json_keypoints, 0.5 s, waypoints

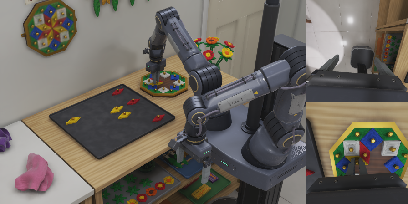R -59 -705 35, 1 0 -100, -98 -18 -1, 11. L 422 140 280, 0 0 -100, 0 -100 0, 110. Base. Camera 1109 868 1189, -49 -67 -55, -81 59 0
{"right": {"points": [-60.0, -705.2, 154.9, -44.0, -702.4, 34.9, -74.8, -708.0, 34.8]}, "left": {"points": [422.4, 140.2, 400.0, 422.2, 75.3, 279.9, 422.2, 205.3, 280.1]}, "base": [0.0, 0.0, 0.000]}

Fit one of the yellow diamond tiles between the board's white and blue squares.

{"right": {"points": [-60.0, -704.8, 154.6, -34.1, -700.5, 34.7, -84.5, -709.6, 34.5]}, "left": {"points": [422.2, 140.1, 400.1, 422.1, 75.1, 280.1, 422.1, 205.1, 280.1]}}
